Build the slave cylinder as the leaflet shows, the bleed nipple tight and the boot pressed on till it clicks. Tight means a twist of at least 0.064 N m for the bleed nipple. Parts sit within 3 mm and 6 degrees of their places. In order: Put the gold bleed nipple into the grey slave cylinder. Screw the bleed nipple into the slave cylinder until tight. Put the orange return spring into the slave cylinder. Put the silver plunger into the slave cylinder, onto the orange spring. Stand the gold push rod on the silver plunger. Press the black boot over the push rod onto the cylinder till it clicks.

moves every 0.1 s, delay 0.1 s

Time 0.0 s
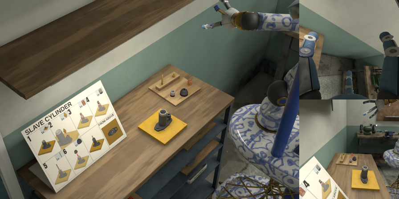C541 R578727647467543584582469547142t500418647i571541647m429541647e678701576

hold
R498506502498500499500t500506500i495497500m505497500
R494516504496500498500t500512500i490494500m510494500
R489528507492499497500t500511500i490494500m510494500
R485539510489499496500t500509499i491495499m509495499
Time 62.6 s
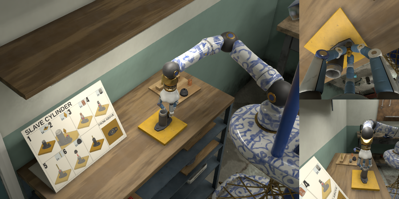C541 R524823593500600500594500467016t500484646i517505647m489510646e591754640

Ri500502500m496501500
R500500500500497500500i499503500m496499501
R500501500500490500500t500499501
R500501500500485500500i499502500
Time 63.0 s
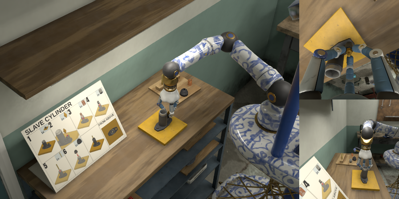C541 R524823593500600500596500473020t500482646i517508647m485510646e590755640

R500501500500484500500m499499500
R500501500500488501500
hold
hold
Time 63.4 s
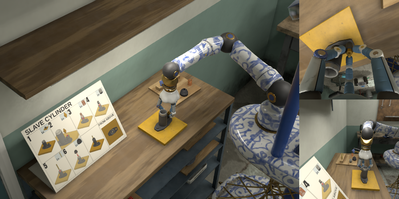C541 R524824593500600500599500489021t500481647i516509647m484509647e590755641

hold
Rt500506500i495498500m504497500
hold
Rt500506500i495498500m504498500
Ri499500500m505498500
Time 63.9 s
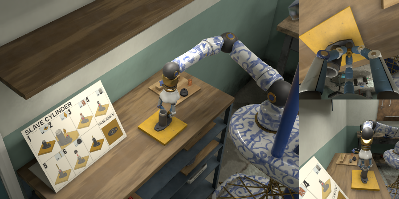C541 R524824593500600500599500489013t500486647i513508647m487507647e590755641

Rt500501499m505498500
Rt500508496i491494495m508495495
Rt500521488i475485483m522487483
Rt500527483i468481474m530483474
R500499500500505500500i469482475m529483475
R500499500500514500500
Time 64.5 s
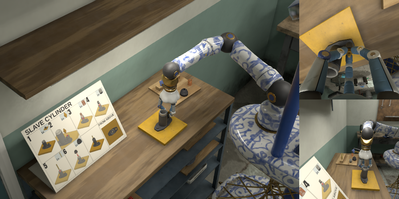C541 R524824593500600500599500489008t500488647i511507646m490506646e590755640

R500499500500522500500
R500499500500525500500t500528481i465481471m531480471e500497499
R500499500500519500500t500531478i461481465m534478466
R501500501500510500500t500534474i458481459m535475461
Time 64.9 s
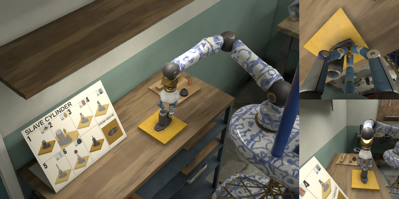C541 R523824593500600500593500464009t500488646i513504647m492508646e590754640

R501500501i457482460
hold
Rm533473462
R501499501499496501500t500519489i474489484m520485484
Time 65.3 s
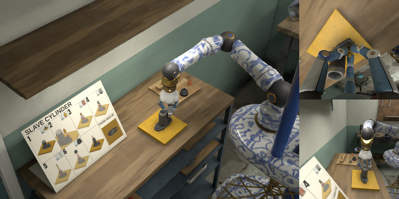C541 R523824593501600501590500456009t500489646i514504647m493509646e590753639

R501498501499490501500t500500501i499500500m501500500
R501498501500489501500t500499500i501500500m499501500
R501498501500493501500t500499500i502500500m499501500
R501499501t500499499i502500499m499501499
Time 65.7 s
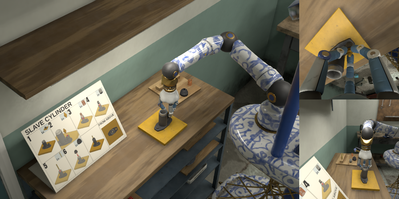C541 R523824593500600500594500465012t500487647i515505647m491509647e590754640

Rt500498499i503501499m498501499
Rt500496499i502503500m495501500
Rt500496499i500503500m495500500
Rt500497500i499503500
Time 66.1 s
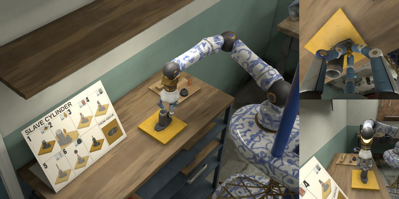C541 R524823593500600500594500467018t500483646i517506646m487510646e591754640

R500500500500496500500i499502500m498499500
R500500500500490500500
R500501500500486500500
R500501500500484500500i500501500
